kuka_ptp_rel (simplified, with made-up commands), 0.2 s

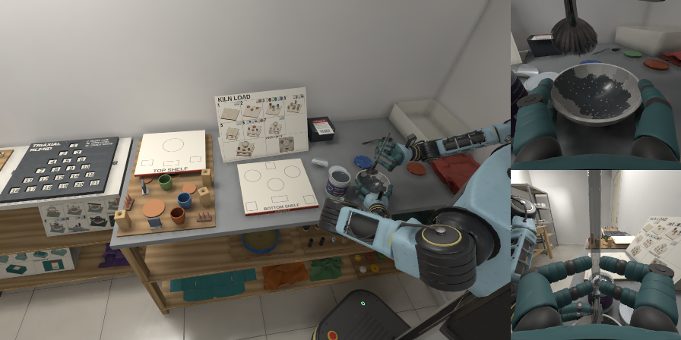R joints 8 83 -51 116 27 39 117, 412 -179 210, 51 86 2, 86 -51 0, 4, tips 19 -10 108, 19 10 108, -19 10 108, -19 -10 108. L joints 59 -1 -130 85 -44 -57 -145, 374 -194 51, 61 -77 -21, -79 -62 0, 112, tips 19 66 131, 19 -66 131, -19 -66 131, -19 66 131. Torso joints 804. Base. Camera 102 667 918, 53 -45 -72, -63 -78 2

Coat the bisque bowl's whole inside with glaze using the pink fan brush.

R: PTP_REL {A1 14.10, A2 -10.38, A3 -4.43, A4 -7.86, A5 -20.80, A6 3.90, A7 22.35}
R: GRIP(0.0)
